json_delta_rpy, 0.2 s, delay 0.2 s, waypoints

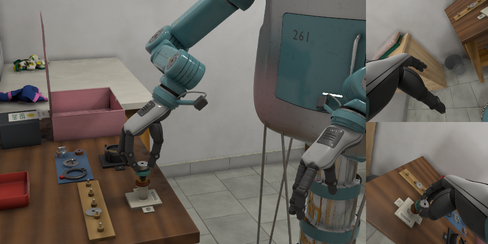R 414 -226 894, 0 0 -100, 94 -33 0, 19, tips 16 29 124, 24 63 125, 6 64 125. L 280 120 899, 0 0 -100, -100 0 0, 96, tips 15 12 123, 21 -106 124, 4 -106 125. Camera 952 517 1306, -63 -71 -33, -75 66 0

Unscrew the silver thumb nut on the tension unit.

{"right": {"position": {"x": -1.7, "y": -0.9, "z": 0.6}, "rotation": {"roll": 0.3, "pitch": 0.4, "yaw": 51.3}, "grip": 0.05, "thumb": {"thumb_x": 0.0, "thumb_y": 17.0, "thumb_z": -5.0}, "index": {"index_x": -2.0, "index_y": -8.1, "index_z": -2.9}, "middle": {"middle_x": -1.0, "middle_y": -9.0, "middle_z": -4.0}}, "left": {"position": {"x": -0.1, "y": -0.3, "z": 0.2}}}
